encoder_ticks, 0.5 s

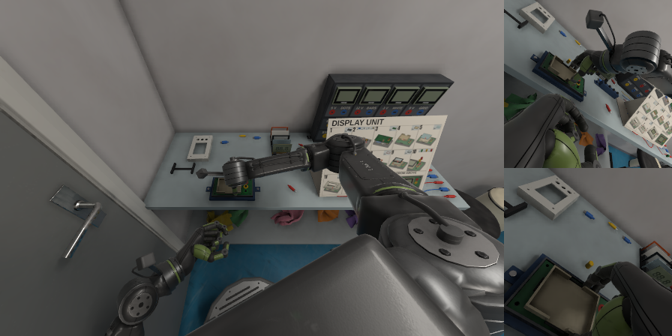R joints 65 36 -90 110 30 -90 103, 473 -141 38, 0 3 -100, 91 -42 -1, 64, tips 16 7 125, 24 86 125, 7 86 125, -10 42 56, -22 42 51. L joints -17 20 -25 132 57 -49 48, 258 -45 116, -27 -94 -19, -94 22 25, 10, tips 17 -29 106, 18 -65 108, 6 -43 74, -10 -40 66, -21 -39 60. Torso joints 431. Base. Head -25 49. Camera 91 -33 597, 59 -27 -76, -42 -91 0
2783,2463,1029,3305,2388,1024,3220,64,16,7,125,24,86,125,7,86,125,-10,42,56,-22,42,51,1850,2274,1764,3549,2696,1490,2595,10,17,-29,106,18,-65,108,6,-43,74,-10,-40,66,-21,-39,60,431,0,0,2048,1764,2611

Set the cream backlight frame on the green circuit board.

2782,2463,1029,3303,2387,1027,3219,74,15,2,125,24,91,125,7,91,125,-11,42,57,-22,42,51,1851,2274,1764,3549,2696,1490,2596,10,17,-29,107,17,-65,108,6,-44,74,-10,-40,66,-22,-39,60,431,0,0,2048,1765,2611
